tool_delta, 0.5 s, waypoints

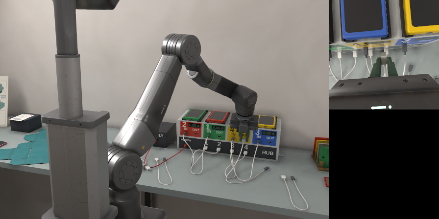R 347 530 1450, 13 91 40, 95 0 -30, 15. Base. Camera 641, 0 27 96, 100 -1 0

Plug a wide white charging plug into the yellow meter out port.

R506498513500500500485 B500500500
